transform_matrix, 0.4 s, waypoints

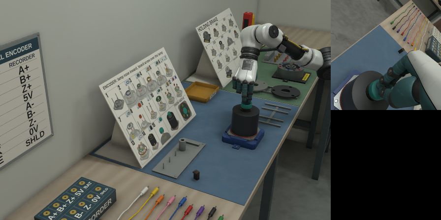R 468 -289 158, 1 0 -100, 50 86 1, 0, tips 15 42 123, 23 48 125, 6 49 124, -10 41 58, -22 41 52. Base. Camera 1015 934 797, -18 -87 -46, -98 20 0
matrix: -0.864 0.503 0.014 0.468 0.503 0.864 0.003 -0.289 -0.010 0.009 -1.000 0.158; gripper: 0.000; thumb: 0.015 0.042 0.123; index: 0.023 0.048 0.125; middle: 0.006 0.049 0.124; ring: -0.010 0.041 0.058; little: -0.022 0.041 0.052
base: 0.000 0.000 0.000

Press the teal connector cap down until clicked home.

matrix: -0.864 0.504 0.000 0.468 0.504 0.864 0.003 -0.291 0.001 0.002 -1.000 0.162; thumb: 0.016 0.054 0.120; index: 0.022 0.043 0.123; middle: 0.005 0.043 0.122; ring: -0.010 0.043 0.056; little: -0.022 0.041 0.051
